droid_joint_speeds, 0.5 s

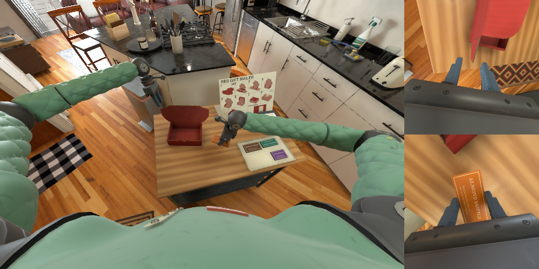R joints 50 52 -78 126 56 -73 8, 565 -138 107, 11 23 -97, 90 -44 0, 53. L joints 70 47 -79 95 94 -85 -47, 781 228 217, -20 -24 -95, -98 7 19, 38. Torso joints 830. Base. Head -3 54. Camera 137 -4 778, 57 -3 -82, -5 -100 0

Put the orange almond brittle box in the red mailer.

[-0.05, -0.70, 0.12, -0.34, -0.41, -0.53, 1.38, 0.61, 0.00, 0.00, 0.00, 0.01, 0.00, 0.00, 0.00, 0.66, -0.001, 0.000, 0.000, 0.000, 0.00, 0.00]
